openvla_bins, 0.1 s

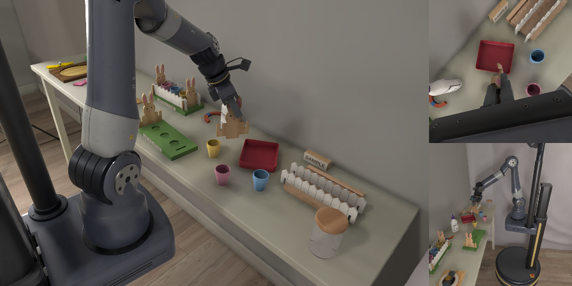R 70 -93 949, 44 69 58, 20 55 -81, 4. Base. Camera 1501, 2 -83 -56

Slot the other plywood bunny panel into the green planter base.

110 125 135 129 118 119 0 128 128 128
